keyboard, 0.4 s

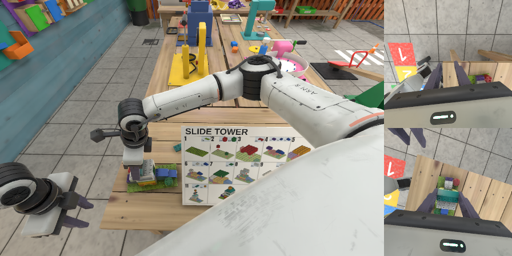R -192 504 243, -22 97 -2, -13 -1 99, 64. L -325 533 99, 0 100 0, -13 0 99, 40. Base. Head -29 50. Camera 610, 0 77 64, 100 0 0

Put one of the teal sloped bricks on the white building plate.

R> d2 f6 x11
